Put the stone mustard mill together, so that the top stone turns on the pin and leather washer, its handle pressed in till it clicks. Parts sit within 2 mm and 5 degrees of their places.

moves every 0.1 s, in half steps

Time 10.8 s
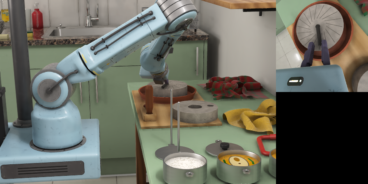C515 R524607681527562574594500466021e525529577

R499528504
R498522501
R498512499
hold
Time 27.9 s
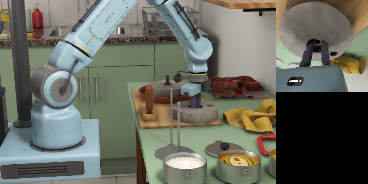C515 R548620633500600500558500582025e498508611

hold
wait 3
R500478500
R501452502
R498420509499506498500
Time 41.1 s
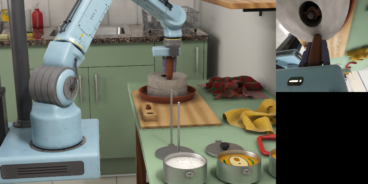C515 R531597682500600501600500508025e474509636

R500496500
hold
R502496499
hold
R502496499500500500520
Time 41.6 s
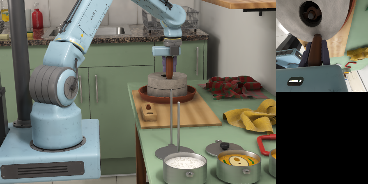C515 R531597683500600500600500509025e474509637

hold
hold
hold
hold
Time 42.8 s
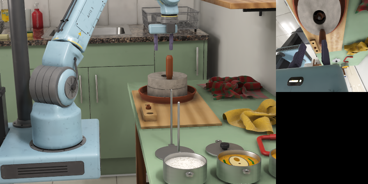C515 R527575690500600500600500508046e470506635

R445450518
R452464512
R467476508
R483488505
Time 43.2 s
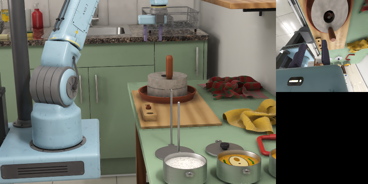C515 R518568692500600500600500509046e464502633

hold
hold
hold
hold
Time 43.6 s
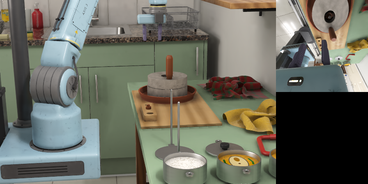C515 R518567693500600500600500508046e463502633

hold
hold
hold
hold
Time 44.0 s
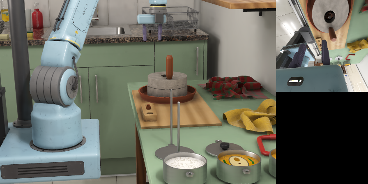C515 R518567693500600500600500508046e463502633

done
